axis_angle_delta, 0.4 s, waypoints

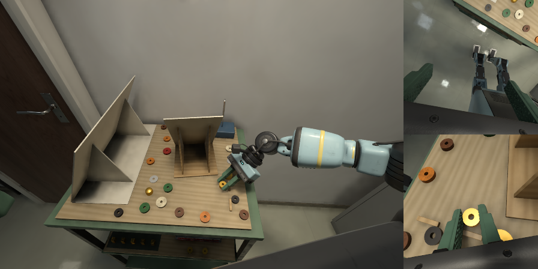R 430 -157 32, -13 70 -70, 98 20 1, 24. L 260 240 388, 0 0 -100, 0 -100 0, 110. Base. Head -12 43. Camera 139 -17 561, 72 -15 -68, -21 -98 0

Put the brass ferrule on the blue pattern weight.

right position: 9.6 -4.9 8.9; rotation: 0.02 0.00 -1.00 20.9; gripper: 2.0
left position: 0.0 0.0 0.0
base: 0.0 0.0 0.0
